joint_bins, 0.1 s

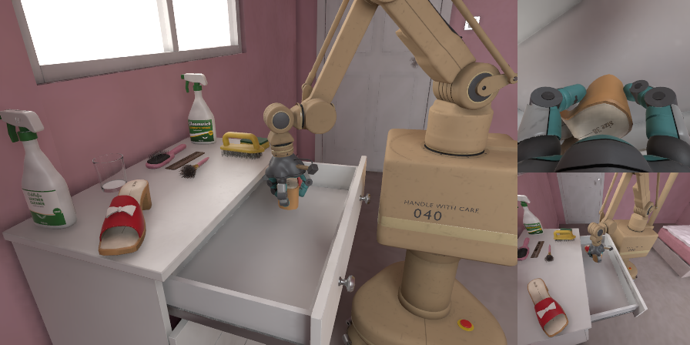R joints 61 46 154 2 95 -6, 279 -422 120, -1 10 -99, 57 -81 -9, 57, tips 0 -37 118, 34 20 118, -34 20 119. Torso joints 43. Camera 1072 -171 534, -85 -36 -38, -37 93 -5

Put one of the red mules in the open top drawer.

127 134 133 127 128 130 81 128 128 128 128 128 128 128 128 128 128
